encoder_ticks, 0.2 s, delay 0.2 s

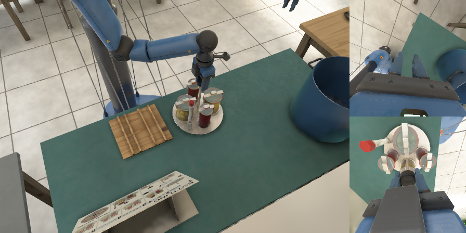R joints -27 13 96 0 -109 147, 462 -19 218, 0 1 -100, -87 49 0, 38. L joints 35 49 51 0 -100 -139, 589 568 307, 0 0 -100, 97 -25 0, 28. Torso joints 816. Base. Camera 765 -653 1013, -32 45 -83, 82 57 0
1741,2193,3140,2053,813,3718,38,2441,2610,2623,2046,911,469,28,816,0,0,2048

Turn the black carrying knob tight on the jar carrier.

1742,2198,3133,2051,809,3952,48,2441,2611,2621,2046,913,469,28,816,0,0,2048
